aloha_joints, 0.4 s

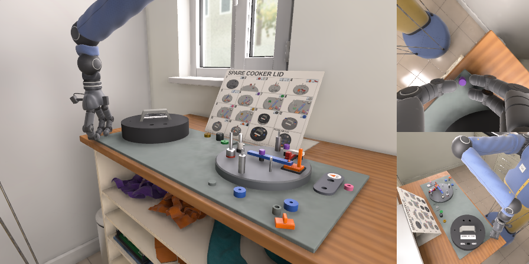R joints 100 -10 -108 117 -68 -1 158, 425 247 13, 2 2 -100, 54 84 3, 21, tips 0 -23 159, 15 22 160, -15 21 160. Torso joints 717. Base. Camera 362 -701 278, 43 86 -27, 89 -45 -1
[1.751, -0.167, -1.877, 2.044, -1.185, -0.020, 2.755, 0.14, 0.000, -0.023, 0.159, 0.015, 0.022, 0.160, -0.015, 0.021, 0.160, 0.717, 0.000, 0.000, 0.000]

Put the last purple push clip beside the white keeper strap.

[1.751, -0.167, -1.878, 2.043, -1.185, -0.020, 2.755, 0.05, 0.000, -0.016, 0.158, 0.015, 0.014, 0.160, -0.015, 0.013, 0.160, 0.717, 0.000, 0.000, 0.000]
